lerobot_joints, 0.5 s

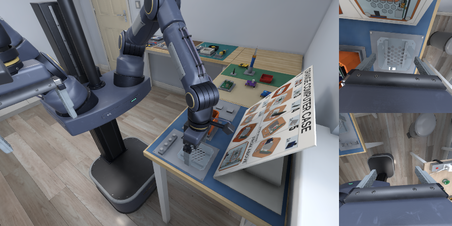R joints 5 1 2 108 -21 72 4, 363 -300 273, 0 0 -100, 0 -100 0, 110. L joints -26 66 -12 70 -10 51 31, 560 10 34, 0 0 -100, 6 -100 0, 110. Torso joints 531. Base. Camera 716 -312 484, -50 60 -62, 78 62 -4
{"right_j1.pos": 5.2, "right_j2.pos": 0.8, "right_j3.pos": 2.0, "right_j4.pos": 107.5, "right_j5.pos": -21.1, "right_j6.pos": 71.8, "right_j7.pos": 3.6, "right_grip.pos": 100, "left_j1.pos": -25.8, "left_j2.pos": 66.2, "left_j3.pos": -12.1, "left_j4.pos": 70.0, "left_j5.pos": -9.9, "left_j6.pos": 51.5, "left_j7.pos": 30.5, "left_grip.pos": 100, "t1.pos": 531.5, "forward.pos": 0.0, "left.pos": 0.0, "turn_left.pos": 0.0}

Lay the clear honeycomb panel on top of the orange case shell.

{"right_j1.pos": 5.2, "right_j2.pos": 0.8, "right_j3.pos": 2.0, "right_j4.pos": 107.5, "right_j5.pos": -21.1, "right_j6.pos": 71.8, "right_j7.pos": 3.6, "right_grip.pos": 100, "left_j1.pos": -25.5, "left_j2.pos": 67.4, "left_j3.pos": -12.1, "left_j4.pos": 69.9, "left_j5.pos": -9.9, "left_j6.pos": 50.4, "left_j7.pos": 30.5, "left_grip.pos": 89, "t1.pos": 531.5, "forward.pos": 0.0, "left.pos": 0.0, "turn_left.pos": 0.0}
